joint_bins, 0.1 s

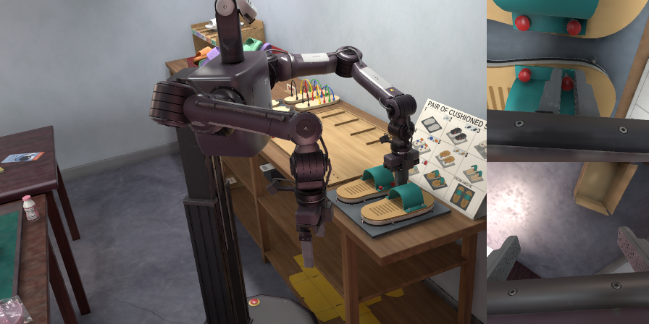R joints -5 117 -5 107 -72 23 110, 388 -476 266, 0 0 -100, 0 100 0, 110. L joints 86 34 -109 81 -68 0 87, 530 195 71, 1 0 -100, 77 64 0, 13. Torso joints 782. Base. Camera 643 -1427 953, -35 84 -42, 94 33 -13

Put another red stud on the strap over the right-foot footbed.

128 128 128 128 128 128 128 255 127 128 128 128 129 128 128 18 128 128 128 128
